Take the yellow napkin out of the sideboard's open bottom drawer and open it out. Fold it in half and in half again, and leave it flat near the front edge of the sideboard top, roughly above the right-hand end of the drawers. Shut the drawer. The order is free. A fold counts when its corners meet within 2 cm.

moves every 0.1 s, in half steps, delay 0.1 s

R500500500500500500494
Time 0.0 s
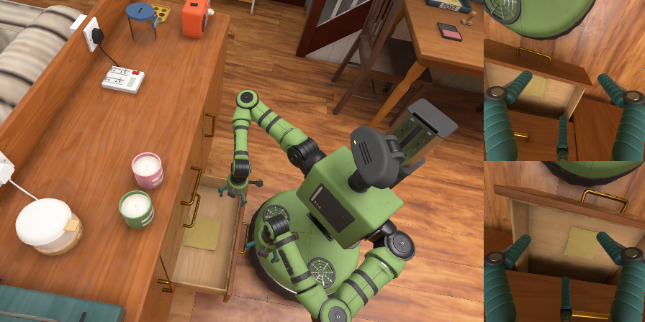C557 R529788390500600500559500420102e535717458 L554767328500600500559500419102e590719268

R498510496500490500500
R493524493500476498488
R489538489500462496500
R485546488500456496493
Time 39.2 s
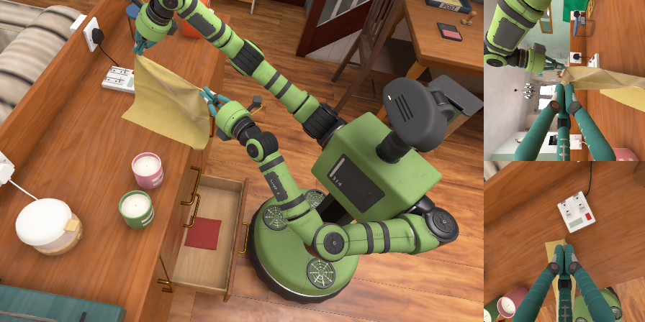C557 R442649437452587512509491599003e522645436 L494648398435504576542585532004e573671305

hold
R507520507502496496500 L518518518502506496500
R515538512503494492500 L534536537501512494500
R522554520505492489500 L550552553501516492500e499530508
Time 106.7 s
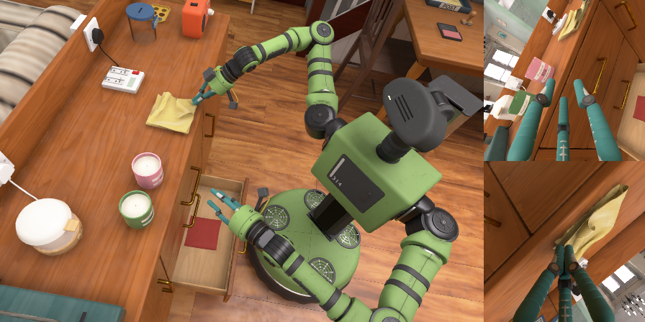C557 R486693433437577488486473405002e582643472 L506689339432521570571541557034e600676257

hold
hold
hold
R498502498502494486500
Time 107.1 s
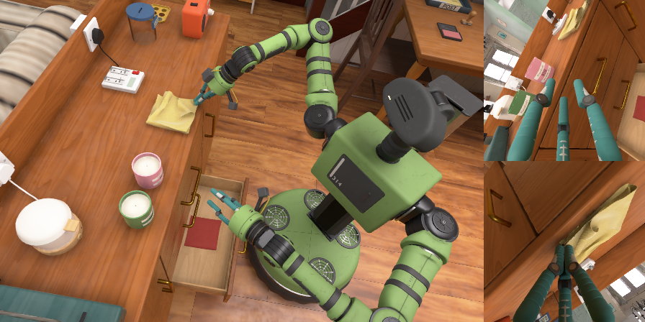C557 R486693433439579491483476405002e582643472 L506689339432521570571541557034e600676257

R496502498505488471500
R493504495508482459500
R491506493509480457500
R493506493511478457500
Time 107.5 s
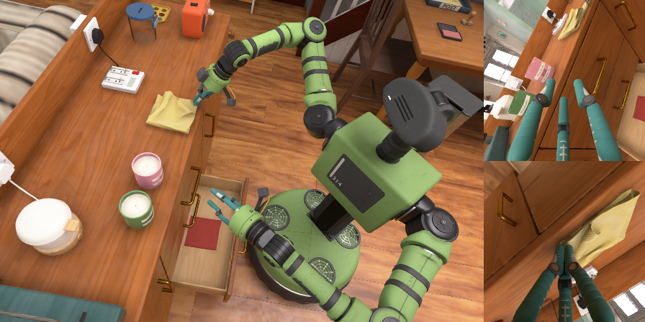C557 R485693432456589489487482403002e573642471 L506689339432521570571541557034e600676257

R493504495512480461515
R496504496509486471500
R498502498
hold
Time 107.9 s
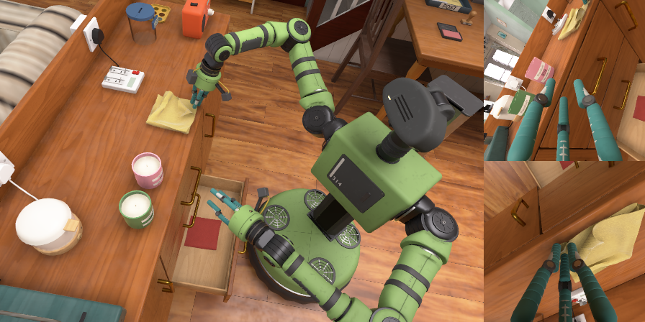C557 R484694432474596491493489401017e562643469 L506689339432521570571541557034e600676257

R502498500500500500503
R504494502
R506486503
R509466505
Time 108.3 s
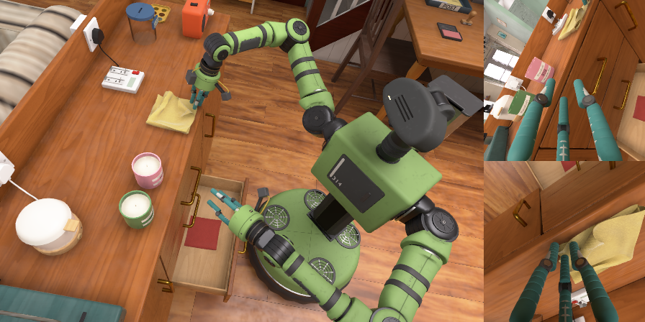C557 R485693432474596491493489401020e562643469 L506689339432521570571541557034e600676257

R511450505
R509456505502500500500
R504474502
hold
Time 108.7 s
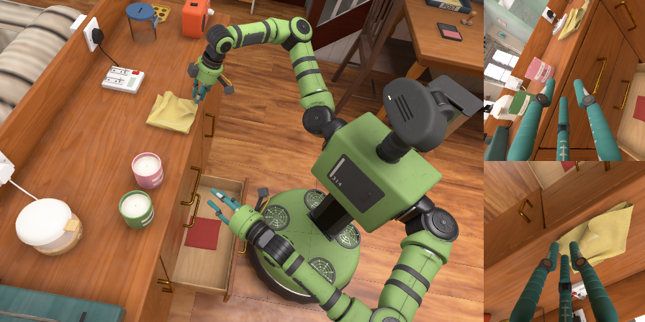C557 R486687432474596491493489401020e563642468 L506689339432521570571541557034e600676257

hold
hold
hold
R478494464501494494480
R458488430503488490500
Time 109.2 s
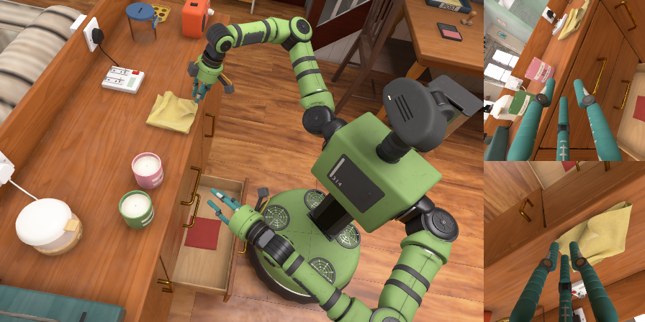C557 R485686430475597491495490401011e562642468 L506689340432521570571541557034e600676257

R446492407503484488500
R448504409503484488500
R455512422501484492500
R466526441501484492500
